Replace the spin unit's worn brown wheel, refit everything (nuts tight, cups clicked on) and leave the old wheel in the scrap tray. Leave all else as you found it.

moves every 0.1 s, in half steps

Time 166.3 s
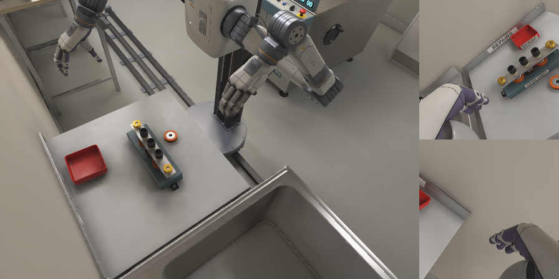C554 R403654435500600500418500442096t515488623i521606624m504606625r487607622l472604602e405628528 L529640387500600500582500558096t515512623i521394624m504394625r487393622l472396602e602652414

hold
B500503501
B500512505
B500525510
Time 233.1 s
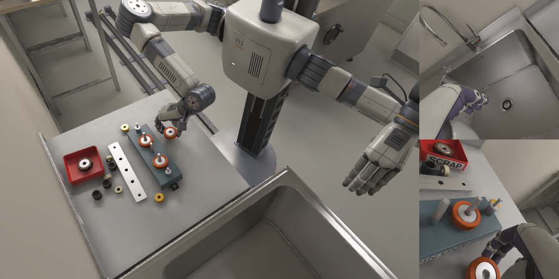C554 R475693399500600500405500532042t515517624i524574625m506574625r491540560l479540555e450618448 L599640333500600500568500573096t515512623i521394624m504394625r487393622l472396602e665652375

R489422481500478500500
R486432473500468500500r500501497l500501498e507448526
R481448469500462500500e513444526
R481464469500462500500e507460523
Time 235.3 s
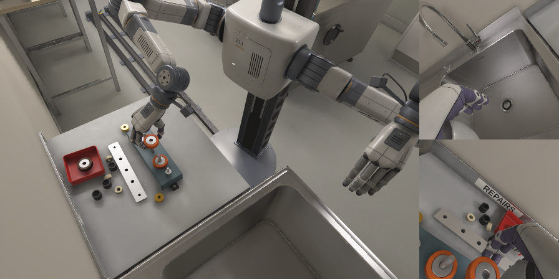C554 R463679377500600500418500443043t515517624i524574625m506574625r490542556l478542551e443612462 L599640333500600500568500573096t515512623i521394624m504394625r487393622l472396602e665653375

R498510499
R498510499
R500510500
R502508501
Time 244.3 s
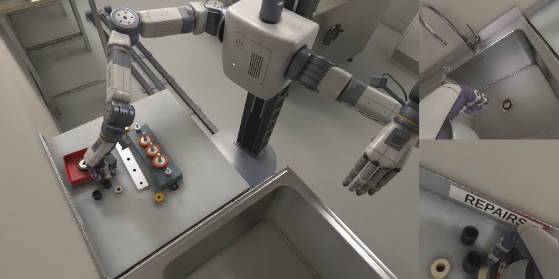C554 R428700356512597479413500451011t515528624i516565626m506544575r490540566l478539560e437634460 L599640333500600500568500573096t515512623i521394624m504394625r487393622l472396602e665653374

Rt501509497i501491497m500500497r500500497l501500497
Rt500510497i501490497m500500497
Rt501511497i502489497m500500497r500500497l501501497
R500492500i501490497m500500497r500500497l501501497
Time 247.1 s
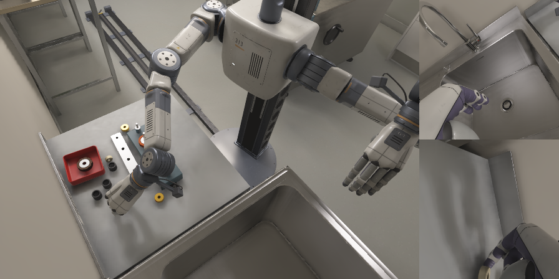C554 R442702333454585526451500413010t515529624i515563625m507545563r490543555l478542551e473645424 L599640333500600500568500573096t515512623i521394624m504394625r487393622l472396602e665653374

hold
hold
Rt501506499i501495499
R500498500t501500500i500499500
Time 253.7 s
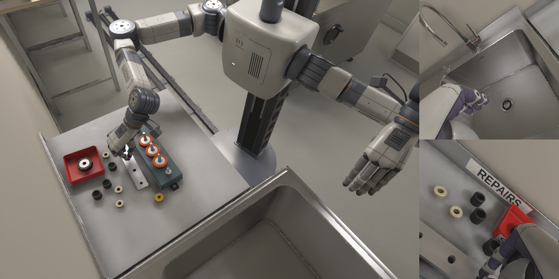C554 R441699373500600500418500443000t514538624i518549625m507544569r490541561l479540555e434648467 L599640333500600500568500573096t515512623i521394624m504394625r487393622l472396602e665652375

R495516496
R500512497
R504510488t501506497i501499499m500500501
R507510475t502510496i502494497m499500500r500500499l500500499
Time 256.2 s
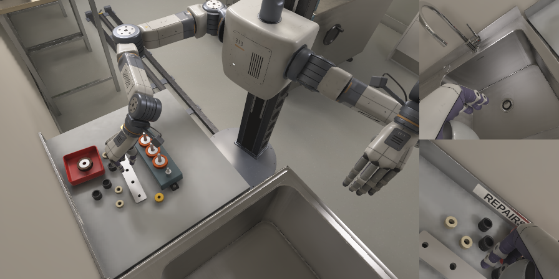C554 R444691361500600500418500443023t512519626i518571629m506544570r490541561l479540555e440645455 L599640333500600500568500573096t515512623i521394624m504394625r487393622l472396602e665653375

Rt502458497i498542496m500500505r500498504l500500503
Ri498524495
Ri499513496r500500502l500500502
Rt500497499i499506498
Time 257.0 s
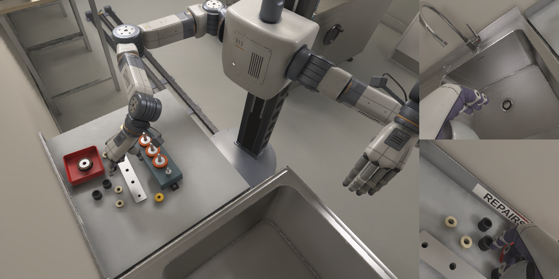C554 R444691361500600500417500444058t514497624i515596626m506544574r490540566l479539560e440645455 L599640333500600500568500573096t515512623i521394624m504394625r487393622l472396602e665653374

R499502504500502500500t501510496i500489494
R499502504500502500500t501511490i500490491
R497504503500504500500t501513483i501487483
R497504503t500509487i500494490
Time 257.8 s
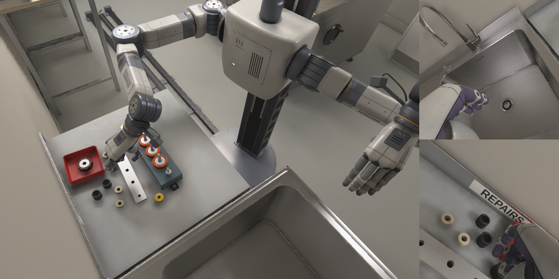C554 R443692362500600500416500446028t516517608i516577610m506544573r490540566l479539559e439646456 L599640333500600500568500573096t515512623i521394624m504394625r487393622l472396602e665653374

R499506504500504500500t500503499i500496498m500500498r500500498l500500498
R497508503t500506499i501494498m500500497r500500497l500500497
R497508503i501494498m500500497
R497508503500502500500t500497499i500503499m500500502r500500502l500500502
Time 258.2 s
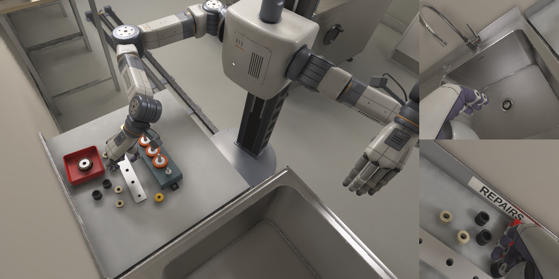C554 R443694363500600500415500448020t516523607i517571607m506544571r490540563l479539557e439646456 L599640333500600500568500573096t515512623i521394624m504394625r487393622l472396602e665653375

R497510503r500500502l500500502
R497510503500502500500m500500503r500500502
R497510503500504500500r500500501l500500501
R497508503t500499500
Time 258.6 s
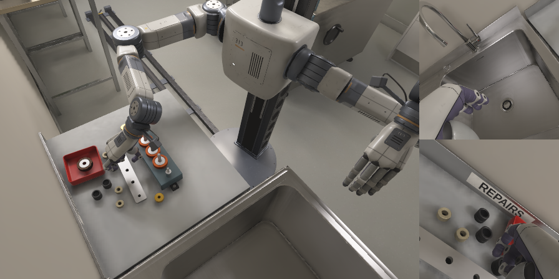C554 R443696363500600500414500450028t516517607i516577607m506544574r490540566l478539559e439647456 L599640333500600500568500573096t515512623i521394624m504394625r487393622l472396602e665653374

hold
hold
hold
R500514500t500502500i500499500
R497528500t500504499i500496499m500500498r500500499l501500499
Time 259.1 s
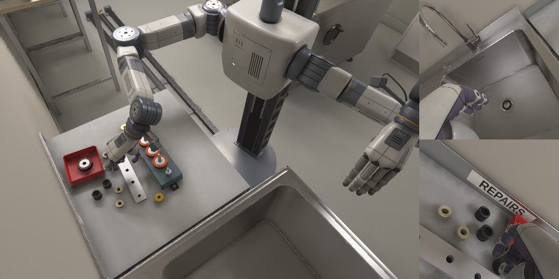C554 R442698364500600500414500450028t516517607i516577607m506544574r490540566l478539559e439648456 L599640333500600500568500573096t515512623i521394624m504394625r487393622l472396602e665653374

R497534500t500501500i500499500m499500500r499500500l501500500
R498528499t501504499i501496499m500500499r500500499l500500499
R500522500t501499500i500501501m500500501r500500501l500500501
R500516500t500499500
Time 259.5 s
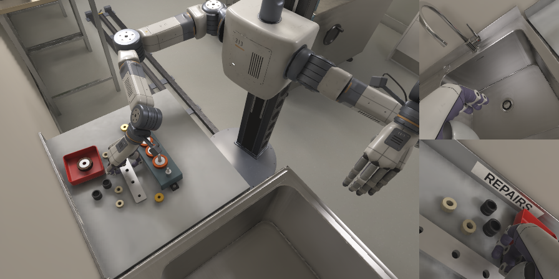C554 R442703364500600500414500450024t517520606i517574607m506544574r490540566l479539559e439651456 L599640333500600500568500573096t515512623i521394624m504394625r487393622l472396602e665653374

R500514500
R500512500
R500508500
hold
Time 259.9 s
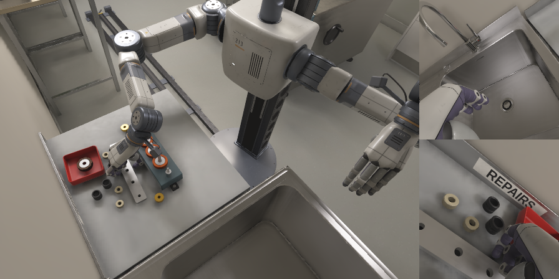C554 R442705364500600500413500450026t516518606i516575608m506544574r490540566l479539560e439652456 L599640333500600500568500573096t515512623i521394624m504394625r487393622l472396602e665653374

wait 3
R500502500
hold
R500504500
hold
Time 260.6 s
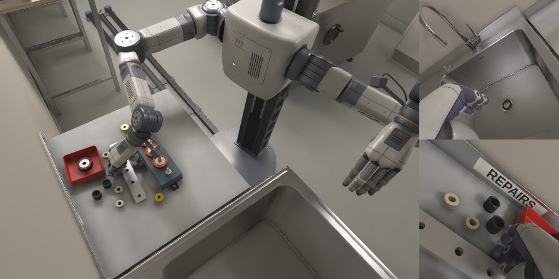C554 R442706364500600500413500450026t516518606i516575608m506544574r490540566l479539560e439652456 L599640333500600500568500573096t515512623i521394624m504394625r487393622l472396602e665653374

R500504500
hold
hold
R500502500506500502500
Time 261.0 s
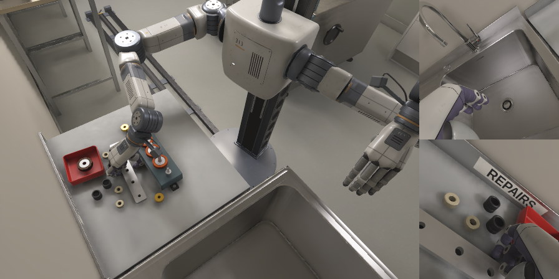C554 R442706364499600500413500450026t516518606i516575608m506544574r490540566l479539560e439652456 L599640333500600500568500573096t515512623i521394624m504394625r487393622l472396602e665653375

R500502500517500508500
R501502498518500509500
hold
hold
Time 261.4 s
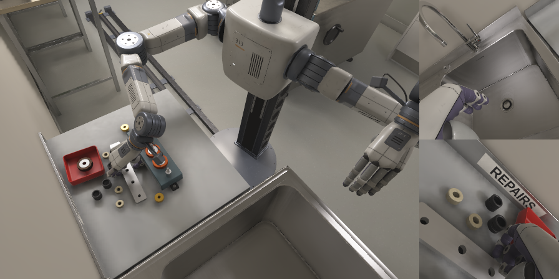C554 R442706364494599509413500450026t516518606i516576607m506544574r490540566l479539560e442650452 L599640333500600500568500573096t515512623i521394624m504394625r487393622l472396602e665653374

hold
Ri500499500
R500504500
hold
Ri500500501
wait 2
R500502500t500504500i500495501
hold
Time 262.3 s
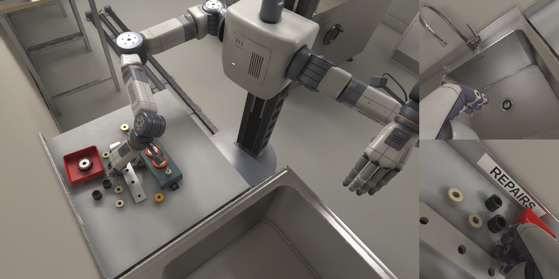C554 R442706364494599509414500450025t516519606i516574607m506544574r490540566l479539560e442651452 L599640333500600500568500573096t515512623i521394624m504394625r487393622l472396602e665653375

Rt501504500
Ri501495500
Rt500497500i500499500
Rt500501499i501496499m500500499r500500499l500500499
Rt500507498i501493497m500500497r500500497l500500497
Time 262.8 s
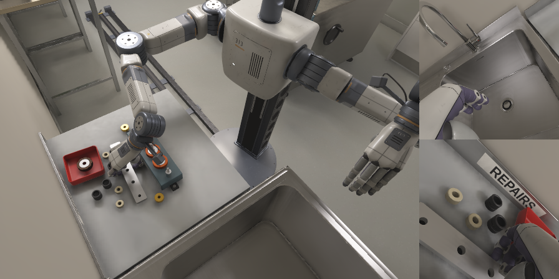C554 R442706364495599509413500450020t516521606i517569607m506544573r490540566l479539559e442651452 L599640333500600500568500573096t515512623i521394624m504394625r487393622l472396602e665653375

Rt501510497i502490496l501500497
Ri501491497m500500497r500500497
Rt501510497i502489496m500500497r500500497l501501498
Rm500500497r500500497l500500498
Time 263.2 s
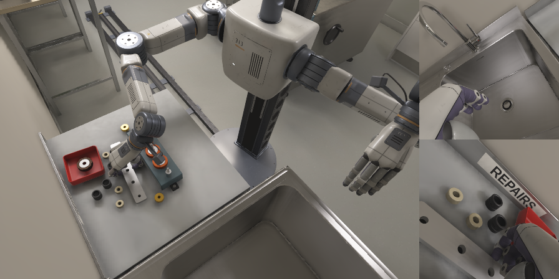C554 R442706364495599509414500450019t517523606i517569607m506544569r490540562l479540556e442651452 L599640333500600500568500573096t515512623i521394624m504394625r487393622l472396602e665653375

Ri502489496m500500497r500500497l500500498
Rm500500497r500500497l500500498
hold
Rm500500497r500501497l500501498
hold
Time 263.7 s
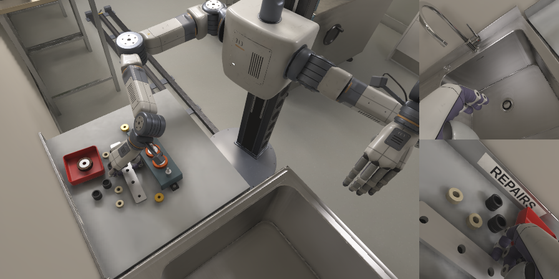C554 R442706364495599509414500450019t517523606i517569607m506544566r490540559l479540554e442651452 L599640333500600500568500573096t515512623i521394624m504394625r487393622l472396602e665653374

hold
R500496500m500501498r500501499l500501498
R500490500
R498478499
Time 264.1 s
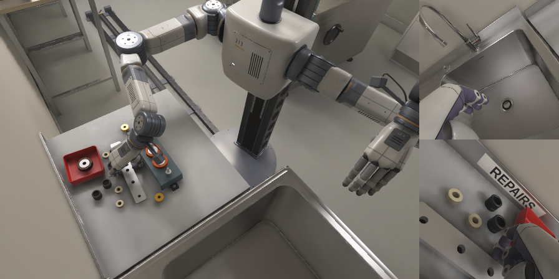C554 R442705364495599509414500450019t517523607i517569607m506545563r490541557l478542551e442650452 L599640333500600500568500573096t515512623i521394624m504394625r487393622l472396602e665653375

R497470500i502488496r499501499
R499464502
R502466501
R501476498
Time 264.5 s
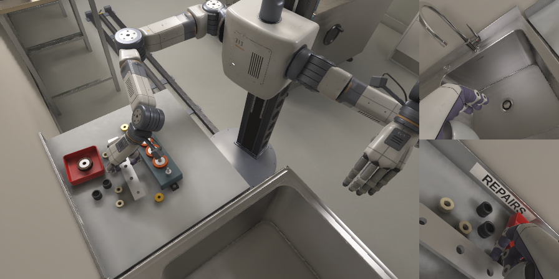C554 R442698364495599509413500450019t517523607i518569608m506545563r490542556l478542551e441647452 L599640333500600500568500573096t515512623i521394624m504394625r487393622l472396602e665653374

hold
R500498500
hold
hold
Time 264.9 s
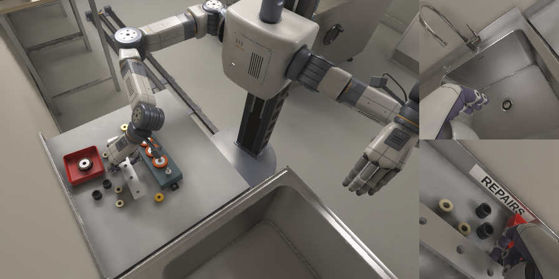C554 R442698364495599509414500450019t517523607i518569608m506545563r490542556l478542551e441646452 L599640333500600500568500573096t515512623i521394624m504394625r487393622l472396602e665653374

R502482501
R505462504
R512438507500498500500
R518426512
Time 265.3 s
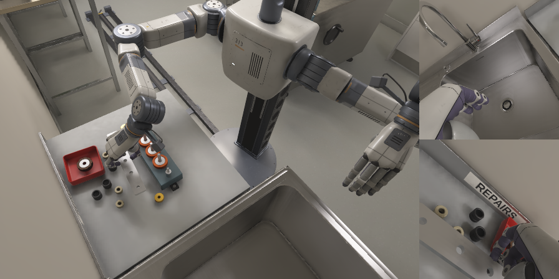C554 R443689365495599509414500449019t517523607i518569608m506545563r490542556l478542551e441643453 L599640333500600500568500573096t515512623i521394624m504394625r487393622l472396602e665653374

R531434522500496500500
R543454530498494499500
R550476533498494499500
R551490536498494499500
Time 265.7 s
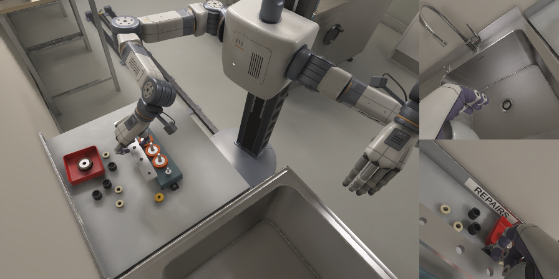C554 R452681371495600508416500446019t517523607i518569608m506545563r490542556l478542551e439638456 L599640333500600500568500573096t515512623i521394624m504394625r487393622l472396602e665653375

R552496534500494497500
R549498535500494497500
R538506526
R525512517500498500500
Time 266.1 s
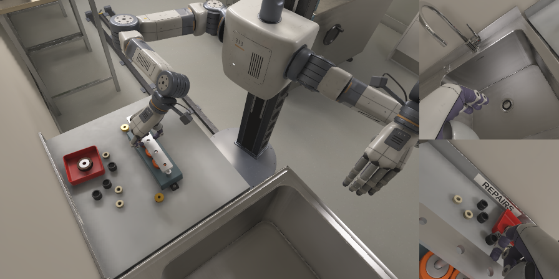C554 R461681377495600507418500443019t517523607i518569608m506545563r490542556l478542551e438637458 L599640333500600500568500573096t515512623i521394624m504394625r487393622l472396602e665653374

R511510506
hold
hold
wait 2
R502500501500498500500
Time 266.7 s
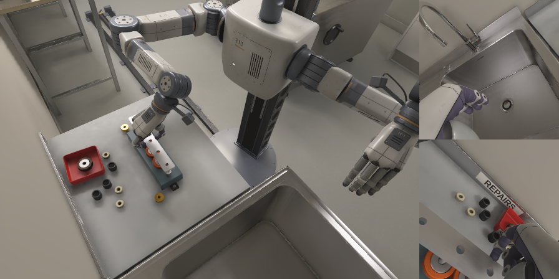C554 R462682378495600507418500443019t517523607i518569608m506545563r490542556l478542551e438638458 L599640333500600500568500573096t515512623i521394624m504394625r487393622l472396602e665653374

R502504501
R502508501
R500510500
R500510500
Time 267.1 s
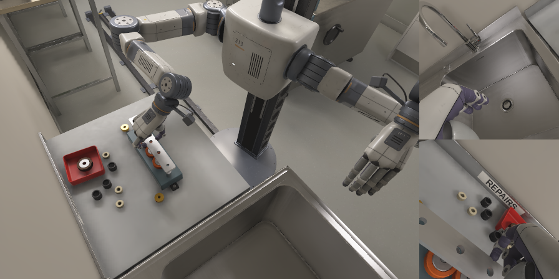C554 R462684378495600507418500442019t517523607i518569608m506545563r490542556l478542551e438639458 L599640333500600500568500573096t515512623i521394624m504394625r487393622l472396602e665653374

R500512500
R500512500
R500510500
R500510500
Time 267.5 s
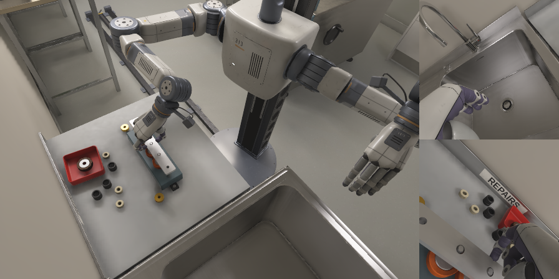C554 R462687378495600507418500442019t517523607i518569608m506545563r490542556l478542551e438640458 L599640333500600500568500573096t515512623i521394624m504394625r487393622l472396602e665653374

R500510500
R500510500
R500510500
R500510500e500512500
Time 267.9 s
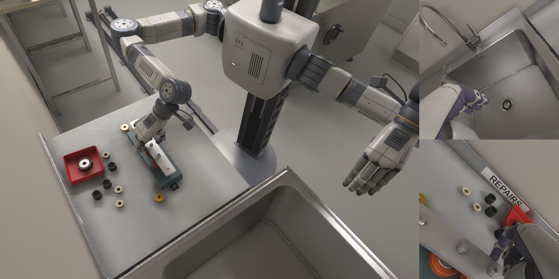C554 R462689378495600507418500442019t517523607i518569608m506545563r490542556l478542551e438641458 L599640333500600500568500573096t515512623i521394624m504394625r487393622l472396602e665653374

R500510500
R500510500
R500506500
hold
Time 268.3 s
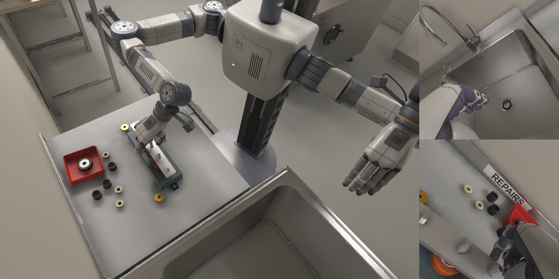C554 R462691378495600507418500442019t517523607i518569608m506545563r490542556l478542551e438643458 L599640333500600500568500573096t515512623i521394624m504394625r487393622l472396602e665653374

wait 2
R500502500t500507497i501491496r500501500
Rt500503499i500497499
Rt500499500i500501500r500499500
Rt500496500i500503500r500499500
Rt499494500i500505500
R500498500t497493500i499508499m500499505r500500503l500499504
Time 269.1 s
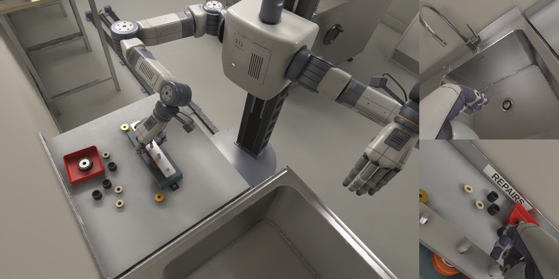C554 R462691378495600507418500442024t517519607i518572608m506545563r490542556l478542551e438643458 L599640333500600500568500573096t515512623i521394624m504394625r487393622l472396602e665653374

R500490500t499497500i499505500m500499506r500499503l500499503
R500476500i499502500m500501507r500499507l501498506
R500458500t501501500m500500506r500500504l500500503
R500446497m500500505r500500503l500500503
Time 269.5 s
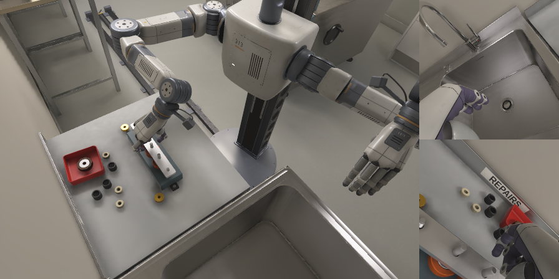C554 R462687378495600507418500442030t516516607i517577608m506544570r490541562l478540556e438641458 L599640333500600500568500573096t515512623i521394624m504394625r487393622l472396602e665653374

R493452484m500499504r500500502l500500502
R485468467498500499500r500500502
R471486440495500496500r500500502
R460496419494500495500r500500502l501500501
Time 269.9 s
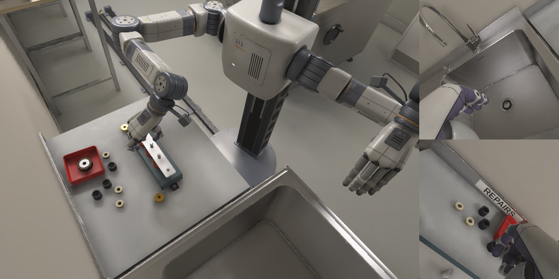C554 R459679371496600505418500442028t516517607i516577608m506543574r490541564l478540558e440637455 L599640333500600500568500573096t515512623i521394624m504394625r487393622l472396602e665653374

R455502407494502495500
R456502408493502497500
R464502427l500499501
R475502449496500499500
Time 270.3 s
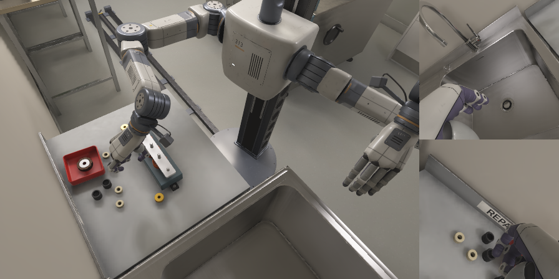C554 R452679354500600502418501443028t516517607i516577608m506543574r490541566l479540559e446638446 L599640333500600500568500573096t515512623i521394624m504394625r487393622l472396602e665653374

R487502474496500499500
hold
R500500500
hold
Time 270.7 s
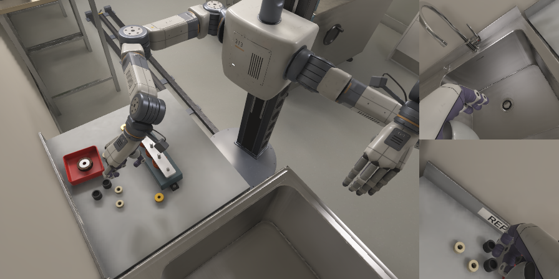C554 R449680350500600500418500443028t516517607i516577608m506543574r490541566l478539560e448638444 L599640333500600500568500573096t515512623i521394624m504394625r487393622l472396602e665653374

hold
Rt500500501i500501502m500500501
Rt501496508i500507510m499501512
Rt502486515i502518516m498514534
Rt500477515i503521514m499537546
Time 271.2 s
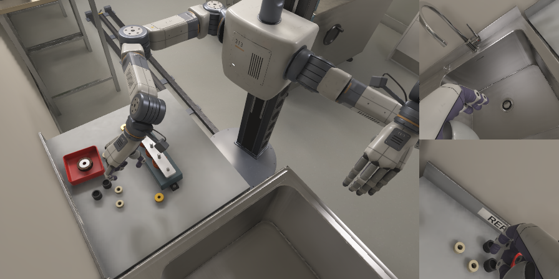C554 R449680350500600500418500443048t518508619i517591622m505549599r490541566l478539560e447638444 L599640333500600500568500573096t515512623i521394624m504394625r487393622l472396602e665653374

Rt500477508i507519505m501557536
Rt498486501m502549516
Rt498493499m502529502
hold
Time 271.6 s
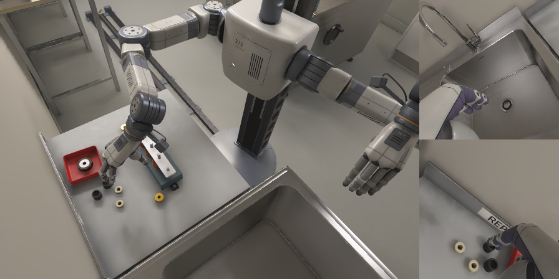C554 R449680350500600500418500443096t516488623i523601626m506605625r490541566l478539560e447638444 L599640333500600500568500573096t515512623i521394624m504394625r487393622l472396602e665653374

hold
R498502496t500505501i501497500m500494500
R497504495t500516501i501491499m500488500
R495510491t500516501i501493499m500488500
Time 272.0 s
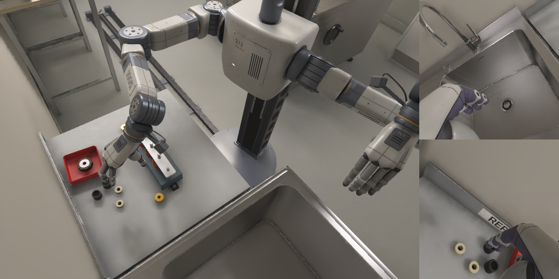C554 R449680349500600500418500443082t515498625i524593627m507598625r490541566l478539560e448639444 L599640333500600500568500573096t515512623i521394624m504394625r487393622l472396602e665653374

R494514488t500513500i500495498m500488500
R493516484t500512500i500491499m500488500
R489518481t500514500i500488500m500488500
R489522476t500513500i500487500m500488500
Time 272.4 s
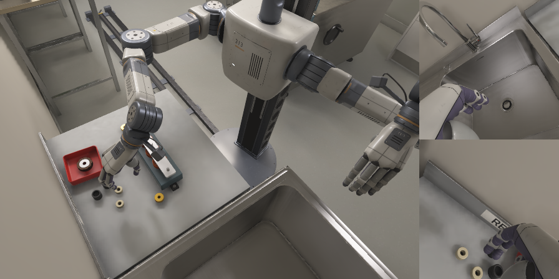C554 R447684345500600500418500443053t515515624i524582625m507583625r490541566l478539560e450640442 L599640333500600500568500573096t515512623i521394624m504394625r487393622l472396602e665653374

R487526474t500509500i500488500m500488500
R487528472t500502500i500498500m500498500
R487528472t500501500i500496500m500496500
R486528473t500503500
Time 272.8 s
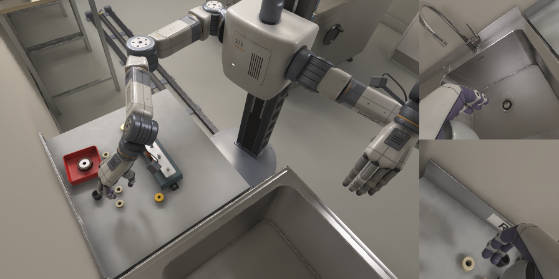C554 R444690339500600500418501443040t515520624i524575625m507575625r490541566l478539560e454643437 L599640333500600500568500573096t515512623i521394624m504394625r487393622l472396602e665653374

R486526476t500511498i499493499m500493498r500500498l501501498
R489526478t500503500i500498500m500498500r500499500l501500500
R491524482t500498500r500500501
R494520485r500500501l500500501
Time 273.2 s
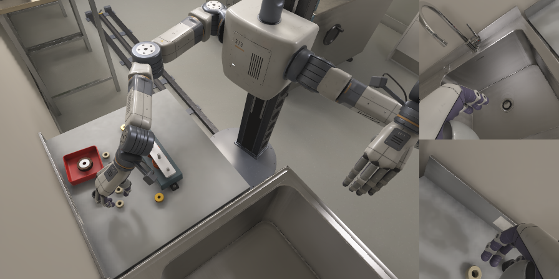C554 R442695335500600500418500443034t515523624i524572625m507572625r490540566l479539560e458646433 L599640333500600500568500573096t515512623i521394624m504394625r487393622l472396602e665653374

R495516491i500501500
R498512493
R497510497
hold
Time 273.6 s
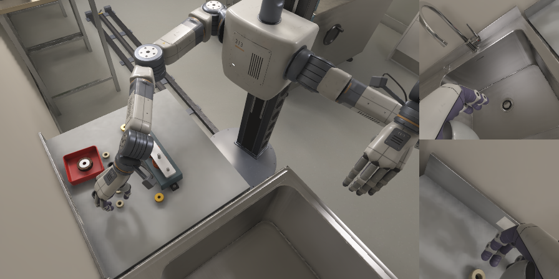C554 R441697334500600500418500443036t515521624i524572625m507572625r490540566l479539560e460647432 L599640333500600500568500573096t515512623i521394624m504394625r487393622l472396602e665653374

hold
hold
R503514500t500505500i500496500m500495500
R503526500
R503524500i500496500m500495500
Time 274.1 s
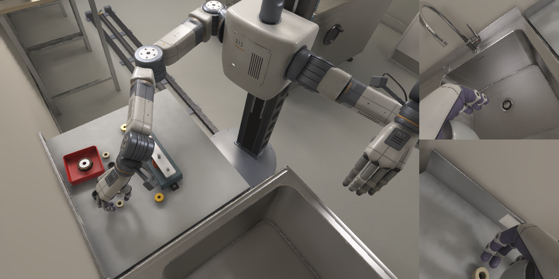C554 R442700334500600500418500443029t515525624i524569625m507569625r490540566l479539560e460649432 L599640333500600500568500573096t515512623i521394624m504394625r487393622l472396602e665653374

Rt500504500i500496500m500495500
R500500500i500496500m500495500
Rt500503500i500495500m500495500
Rt500504500i500495500m500495500
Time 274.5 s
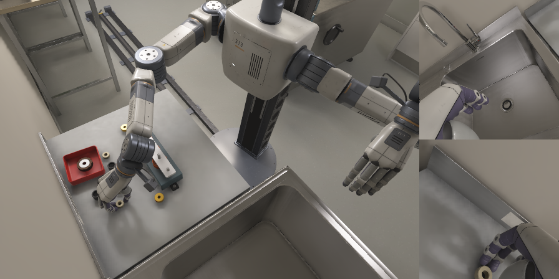C554 R442701334500600500418500443021t515528624i524565625m506564625r490540566l479539560e460649432 L599640333500600500568500573096t515512623i521394624m504394625r487393622l472396602e665653374

Rt500499500i500495500m500499500
Ri500497500
Rt500506498i500499499m500497498
Rt501513497i499498499m499494498r500500497l500500497
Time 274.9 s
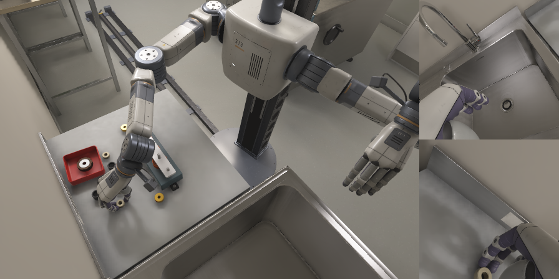C554 R442701334500600500418500443019t515527624i524561625m507562625r490540566l479539560e460649432 L599640333500600500568500573096t515512623i521394624m504394625r487393622l472396602e665653374

R500498500t501510498m500496499l501500497
R500490500t500509498i499496499m500495498r500500497
R502476501t500509498r500500497l501501497
R508458509
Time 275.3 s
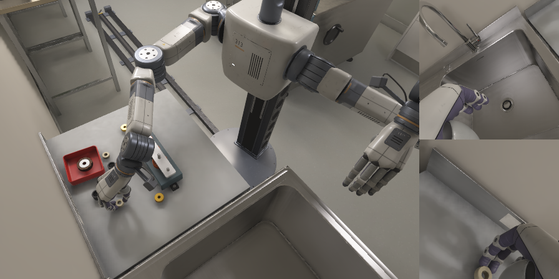C554 R442699334500600500418500443017t516530624i524562625m507561625r490540562l479539556e460648432 L599640333500600500568500573096t515512623i521394624m504394625r487393622l472396602e665653374

R518442522i499495499r500500497l500500498
R534438540t500510497i499495498m499494498r500500497l500500498e461474535
R549440557l500500498
R557452567t500512497i499494498r500501497l500501498
